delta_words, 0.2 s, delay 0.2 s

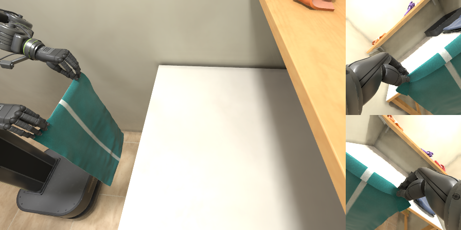R -373 376 247, 42 91 2, 90 -41 -11, 0, tips 14 32 105, 18 44 106, 4 45 106, -11 38 103, -23 40 92. L -349 377 439, 40 91 -13, -90 41 12, 0, tips 12 -31 105, 17 -43 106, 4 -44 106, -11 -38 102, -23 -40 92. Base. Camera 1390, -4 81 58, 100 5 0

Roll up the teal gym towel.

R right 44 down 38 near 3 tipaway 1 tipleft 3 close 1t506543471i497474485m500486492r500501500l500501500 L right 43 down 38 near 3 tipleft 3 close 1t507457472i498525486m500514492r500500500l501499500 B500500500
